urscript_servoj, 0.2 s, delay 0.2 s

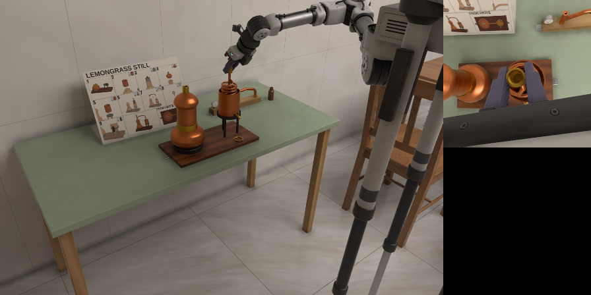R joints 47 104 -92 118 66 -68 -106, 794 109 1019, 60 6 -80, 10 -99 0, 21. Torso joints 675. Base. Camera -253 1007 1493, 66 -55 -52, -63 -77 1
servoj([0.8118, 1.8138, -1.6032, 2.0538, 1.1491, -1.1902, -1.8521])
rq_move(205)
set_torso([0.675])
set_base([0.000, 0.000, 0.0000])

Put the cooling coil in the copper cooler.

servoj([0.7997, 1.7616, -1.6802, 2.0626, 1.0525, -1.1642, -1.8087])
rq_move(255)
